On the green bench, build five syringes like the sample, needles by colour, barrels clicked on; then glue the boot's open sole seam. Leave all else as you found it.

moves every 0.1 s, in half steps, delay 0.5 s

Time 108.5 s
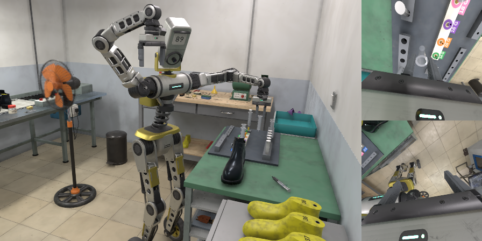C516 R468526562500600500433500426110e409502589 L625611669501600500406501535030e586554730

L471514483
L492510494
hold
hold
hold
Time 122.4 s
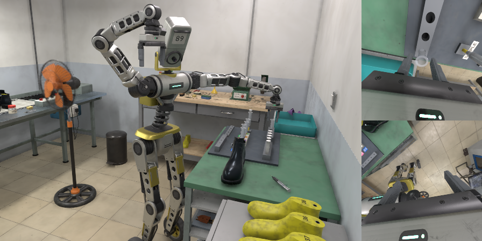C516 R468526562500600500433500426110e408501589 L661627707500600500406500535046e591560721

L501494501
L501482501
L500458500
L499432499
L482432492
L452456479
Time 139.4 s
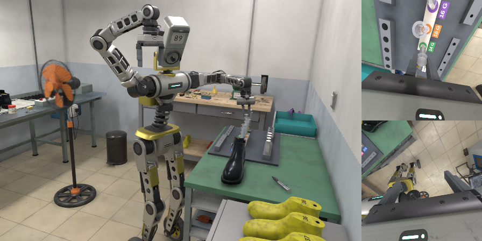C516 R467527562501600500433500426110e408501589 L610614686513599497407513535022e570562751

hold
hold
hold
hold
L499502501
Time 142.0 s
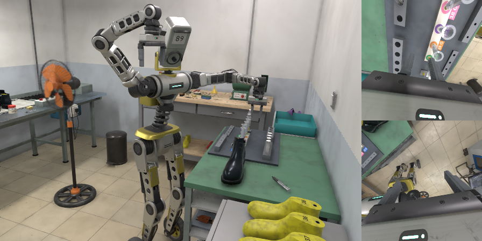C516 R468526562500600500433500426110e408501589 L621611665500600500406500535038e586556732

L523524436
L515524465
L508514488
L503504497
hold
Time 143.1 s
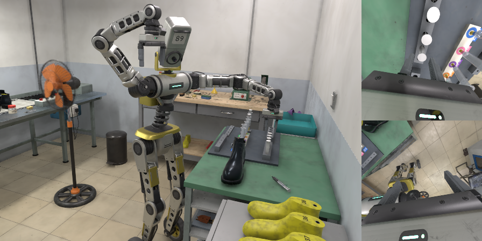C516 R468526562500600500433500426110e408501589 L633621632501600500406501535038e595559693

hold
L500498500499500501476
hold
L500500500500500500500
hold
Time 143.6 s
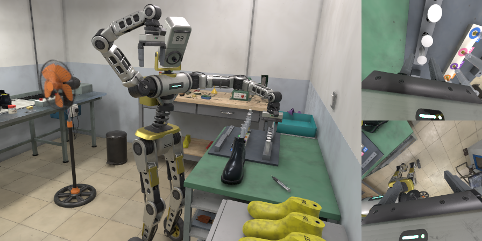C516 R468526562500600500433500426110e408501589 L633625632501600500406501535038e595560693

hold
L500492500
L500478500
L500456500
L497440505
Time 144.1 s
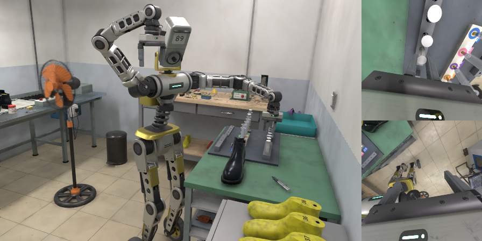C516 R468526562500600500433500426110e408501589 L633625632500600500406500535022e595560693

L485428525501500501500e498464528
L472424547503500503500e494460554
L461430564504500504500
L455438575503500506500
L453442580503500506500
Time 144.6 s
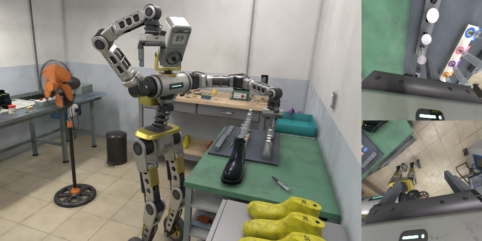C516 R468526562500600500433500426110e408501589 L633618632500600500406501535022e595558693

L453440580503500506500
L452440578505500506500
L453446577505500506500
L462468566
L470490551501500504500
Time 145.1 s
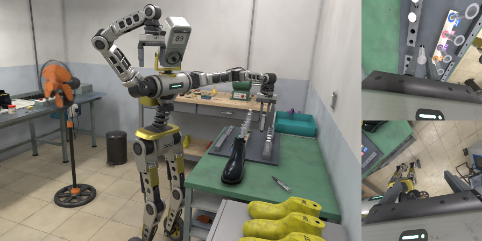C516 R468526562500600500433500426110e408502589 L624599647498600501406498535022e593550708

L483504529
L494508508501500501500
hold
L501504499
hold
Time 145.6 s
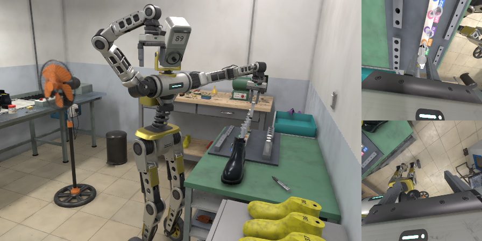C516 R468526562500600500433500426110e408501589 L612587666494600504407494535022e588550727

L500500500
hold
hold
L500500500
hold
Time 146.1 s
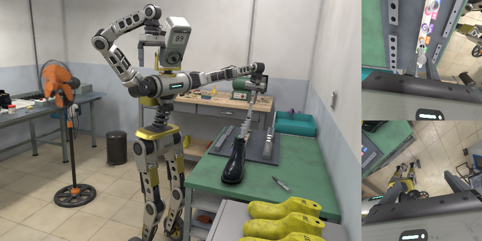C516 R468526562500600500433500426110e408502589 L611588668493600504407492535022e586551730

L500502500
L500506500
L499512501
L499520501
L499526501
L497532503
L500528503
L500518503
hold
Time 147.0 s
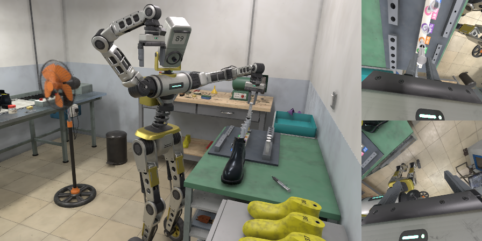C516 R468526562500600500433500426110e408502589 L611590669493600504407492535022e586552730

hold
hold
L496516504497500497500
L490526509496500493500
L484534515493500490500
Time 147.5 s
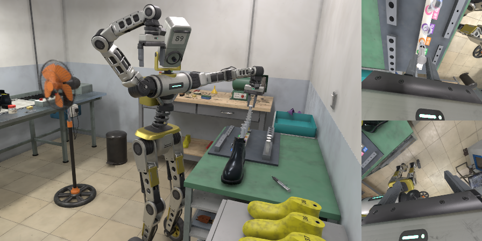C516 R468526562500600500433500426110e408502589 L610594669494600504407493535022e586553731

L479540516491500487500
L478542517489500485500
L478544517491500487500
L488552511493500493500
L497558503497500497500
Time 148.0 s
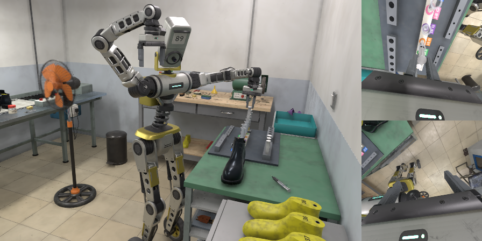C516 R468526562500600500433500426110e408502589 L609596670498600502406497535022e584554734

L501556499
L504548499
L504542499
L503538500
L501536501
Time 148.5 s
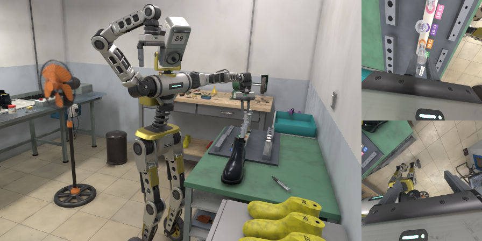C516 R468526562500600500433500426110e408502589 L604606673509599493407511535022e577559744

L501530504
L500510506
L495494507
L496490504
L497492503
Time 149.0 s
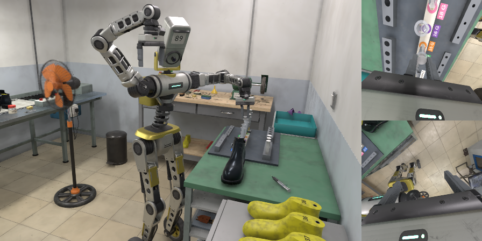C516 R467526562500600500433500426110e408501589 L605613672511599493407513535023e577560745

hold
hold
hold
L499502501
L500504500
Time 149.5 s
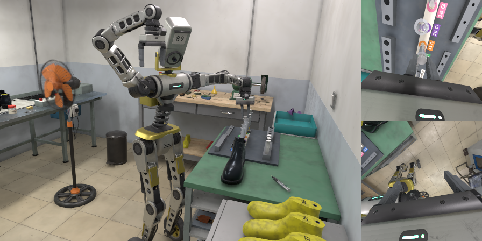C516 R468526562500600500433500426110e408502589 L605612673510599493407512535022e577560745

L503504497504500507500
L507502493508500512500
L510502491509500513500
L510500491509500513516
hold
hold
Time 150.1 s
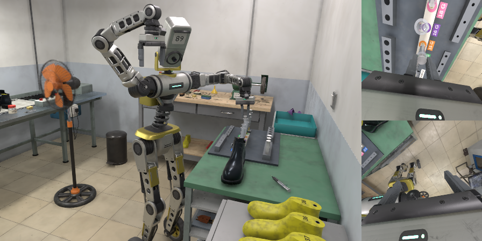C516 R468526562500600500433500426110e408501589 L605612673509599493407511535022e577560745

hold
L501498499
L501484499
L503470495e502486493
L514478468
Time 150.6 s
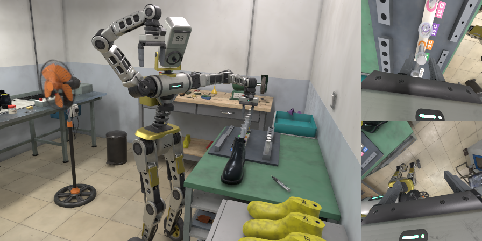C516 R468526562500600500433500426110e408502589 L607612671500600500406500535038e581559739

L529496436
L537514416501500501500
L539522409
L538526407
L539526409
L540526407e521498401
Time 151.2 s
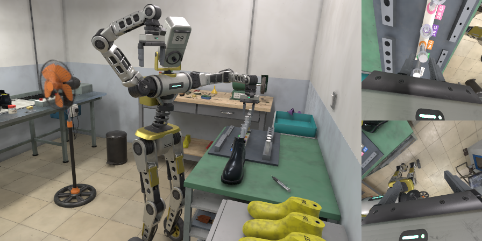C516 R468526562500600500433500426110e408501589 L609607668501600499406501535038e583556736

L540526407
L540526410
L537526418
L526524442
L514522468
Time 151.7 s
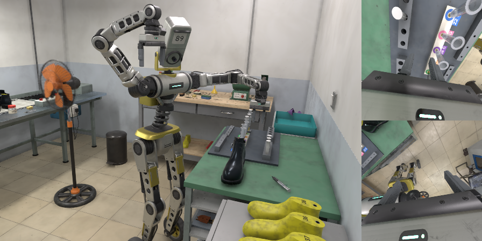C516 R468526562500600500433500426110e408501589 L619613644499600500406499535038e593555711

L506514489
hold
hold
hold
hold
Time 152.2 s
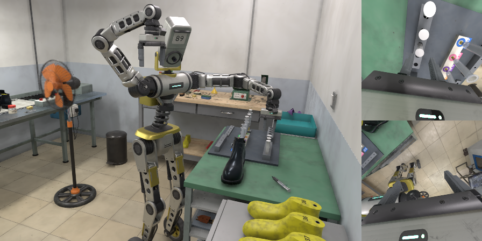C516 R468526562500600500433500426110e408501589 L628620622499600500406499535038e595557686

L500512500
L500524500
L500520500
hold
hold
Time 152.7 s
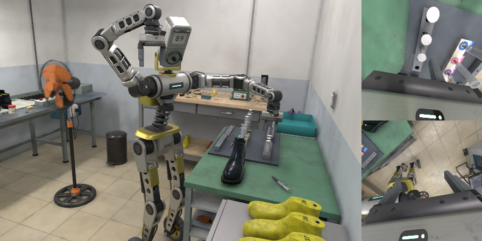C516 R468526562500600500433500426110e408501589 L628621621500600500406500535038e594558684

L500500500500500500476
hold
hold
hold
L500498500
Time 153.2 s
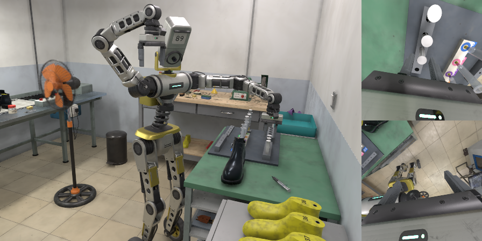C516 R468526562500600500433500426110e408501589 L629625621500600500406500535038e594560684

L500490500
L500478500
L500458500
L497440503
L485426522
L469424544500500503500
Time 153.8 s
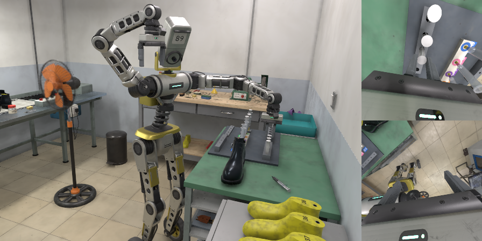C516 R468526562500600500433500426110e408501589 L629624621500600500406500535022e594560684

L458430561501500504500
L451436571501500504500
L448440574501500504500e490476584
L448442574501500507500e484478581
L448442574
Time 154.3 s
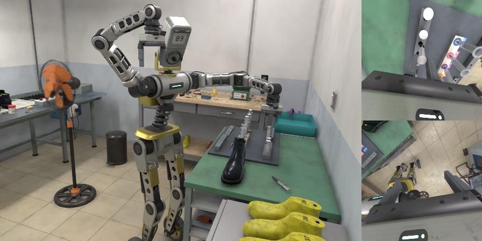C516 R468526562500600500433500426110e408501589 L626610624500600500406500535022e595554687

L449446572503500506500
L457466563
L468490545501500504500
L482504525
L494508508
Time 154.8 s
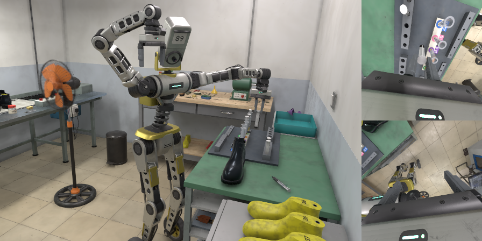C516 R468526562500600500433500426110e408501589 L613593643496600500406497535022e593547709

hold
hold
hold
L500502500
hold
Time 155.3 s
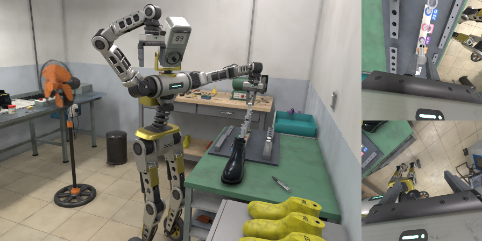C516 R468526562500600500433500426110e408501589 L605587655494600500407494535022e589548722

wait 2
L500502500
L500504500
L500512500
L500520500
L499526501
L497532503
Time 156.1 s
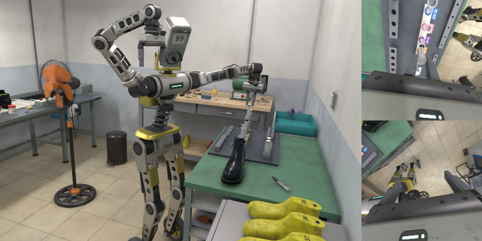C516 R468526562500600500433500426110e408501589 L605588655494600501407494535022e589548723

L499530501
hold
hold
hold
hold
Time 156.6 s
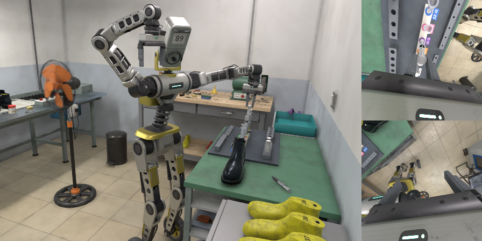C516 R468526562500600500433500426110e408501589 L605591655494600500407494535022e589549723

L494520503500500497500
L487528504500500492500
L480538505499500487500
L474544504499500484500
L471546504499500484500
L476548503499500484500
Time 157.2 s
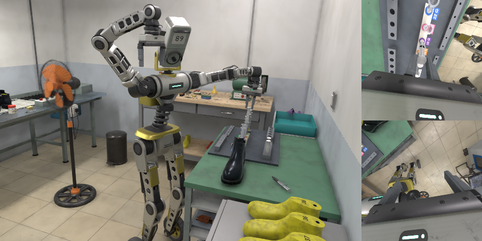C516 R468526562500600500433500426110e408502589 L605593655494600500406495535022e589550724

L487556504499500490500
L500562503
L507558502
L507552502
L504544502
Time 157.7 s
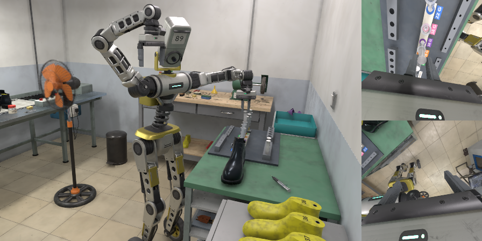C516 R468526562500600500433500426110e408501589 L599600656507600499407507535022e587552728

L504538502
L503534503
L501528504
L500510506e500494494
L497494505503500503490
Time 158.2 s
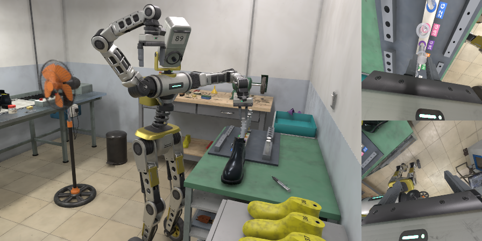C516 R468526562500600500433500426110e408501589 L598611656512599498407512535022e587556729

L497490503
hold
hold
hold
L504498499501500507500
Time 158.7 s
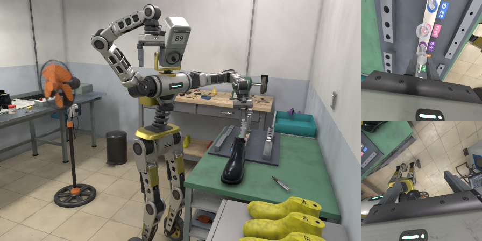C516 R468527562500600500433500426110e408502589 L598613656513599497407513535022e587556729

L511498498502500514500
L514500498502500517500
L513500499502500514516
L507500499
L503498500500500503500
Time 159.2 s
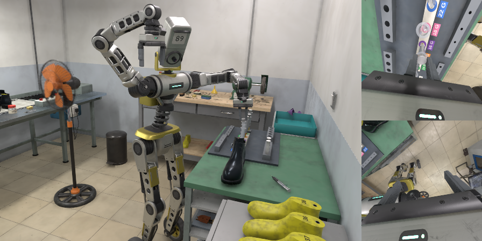C516 R468526562500600500433500426110e408501589 L598612656512599498407512535022e587555729

hold
L500498500
L500486500
L503474495
L516474473
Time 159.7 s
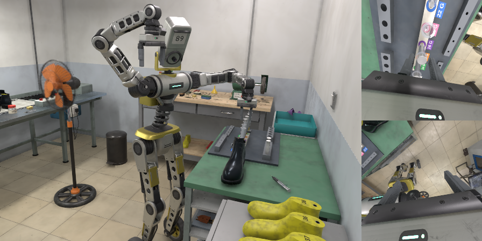C516 R468526562500600500433500426110e408501589 L601611655501600499406501535038e588555727

L528484448501500501500
L538502426
L544518415
L546526413e519496408
L547528412e512498406
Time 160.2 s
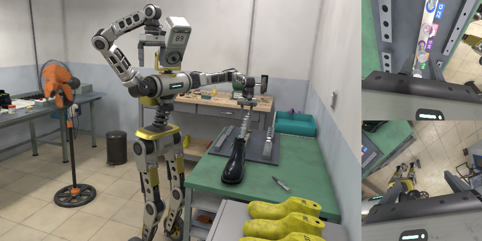C516 R468526562500600500433500426110e408501589 L601608655501600499406501535038e588554727

L547528412
L546530413
L544530415
L541532423
L527532449
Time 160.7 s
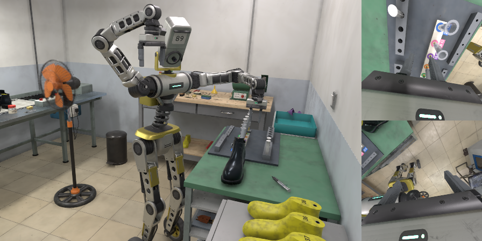C516 R468526562500600500433500426110e408501589 L611609636500600500406500535038e594552706

L513530478
L506520495
hold
hold
hold
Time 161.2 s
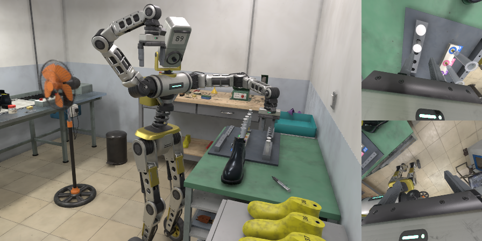C516 R468526562500600500433500426110e408502589 L623617613499600500406499535038e593556678

hold
L500512500
L499524499
L499520499
hold
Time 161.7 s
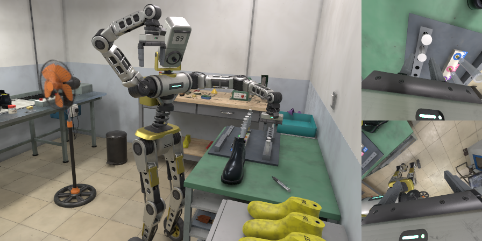C516 R468526562500600500433500426110e408502589 L625621610500600500406500535038e592558674

L500500500
L500500500500500500476
hold
hold
hold
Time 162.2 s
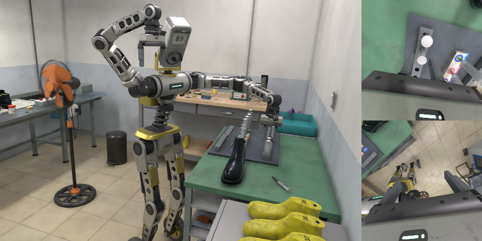C516 R468526562500600500433500426110e408502589 L625625610500600500406500535038e592560674

L500498500
L500490500
L500478500
L500458500
L496440504
L480428520
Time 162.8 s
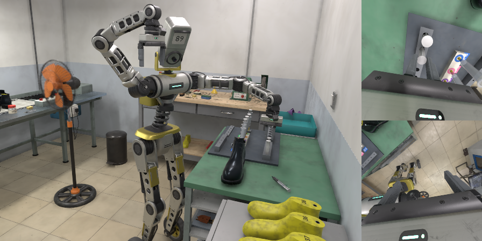C516 R468526562500600500433500426110e408502589 L625625610500600500406500535022e592560674

L462424539
L450428555
L441436563
L437442565e498468582
L437442565
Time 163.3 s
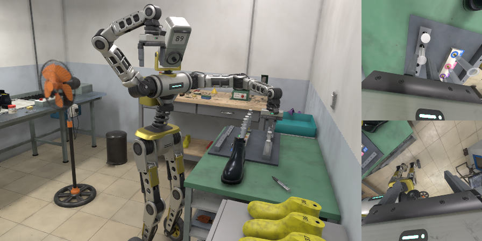C516 R468526562500600500433500426110e408502589 L624614611500600500406500535022e592556675

L437440567
L440444565
L449468554
L461492540499500501500
L478506523
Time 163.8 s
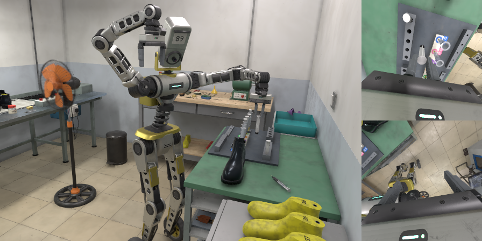C516 R468526562500600500433500426110e408502589 L609596626501600499406501535022e594546695

L493508507
hold
hold
hold
hold
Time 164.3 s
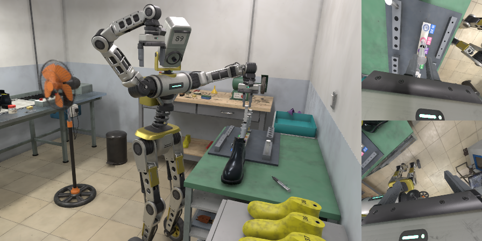C516 R468526562500600500433500426110e408502589 L596587640501600498406501535022e592544711

hold
L499502501
L499506501
L500512500
L500520500
L500528500
L500532500
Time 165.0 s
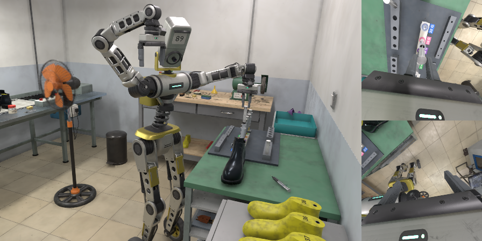C516 R468526562500600500433500426110e408502589 L596588640500600499406501535022e592545712

L501528501
hold
hold
hold
L500508500
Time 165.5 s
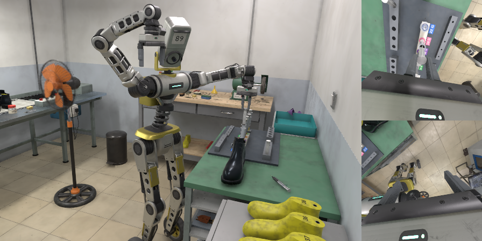C516 R468526562500600500433500426110e408501589 L596592640501600498406501535022e592546713

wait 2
L500524500
L500542500
L501558501
L501566501e501512501
L501568501e503516497
L500564500e503518497
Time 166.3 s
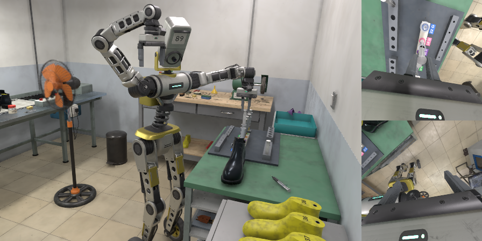C516 R468526562500600500433500426110e408502589 L596594640501600498406501535022e592547713

L501556501
L501544501
L501528501
L500516503
L500506503
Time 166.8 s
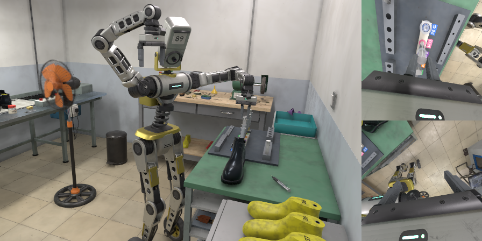C516 R468526562500600500433500426110e408501589 L596606640501600498406501535022e592550713

L500496503
L500494503
L500494500
hold
hold
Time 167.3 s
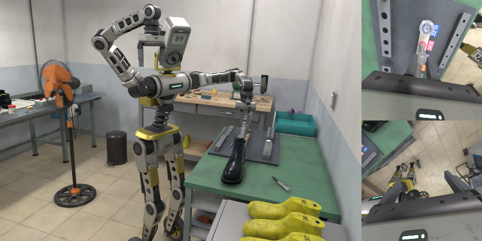C516 R468526562500600500433500426110e408502589 L596612640501600498406502535022e593552713

hold
hold
L500500500500500500516
hold
hold
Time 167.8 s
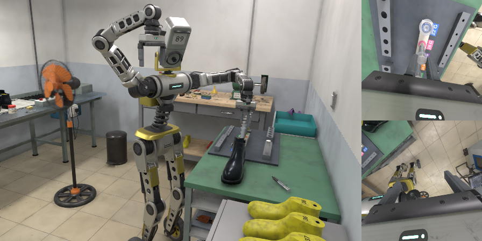C516 R468526562500600500433500426110e408502589 L596611640500600499406501535022e593552713

hold
L500492500
L500478500
L508472488
L522478464
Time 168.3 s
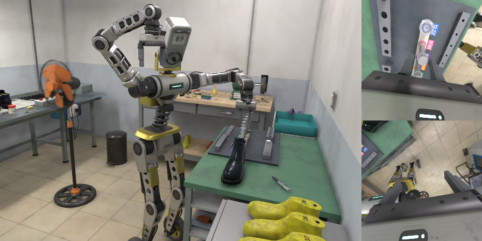C516 R468526562500600500433500426110e408502589 L596611640500600499406501535038e593552713

L536492441
L545512425
L548524419
L550528421501500499500
L550528421
